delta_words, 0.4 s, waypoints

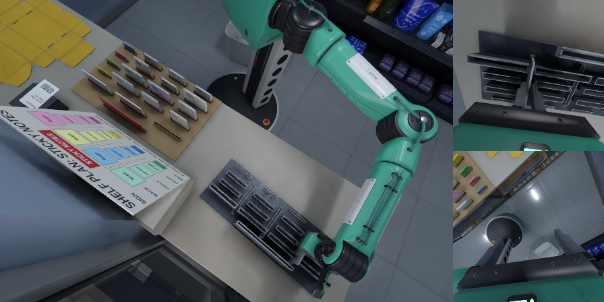R -343 455 998, 0 100 0, -51 0 86, 110. L 312 726 -79, 0 100 0, -77 0 64, 12. Base. Camera 795, 7 94 32, 100 -8 0

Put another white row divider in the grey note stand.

R away 1 tipaway 0 L up 14 tipaway 0 open 1 B500500500
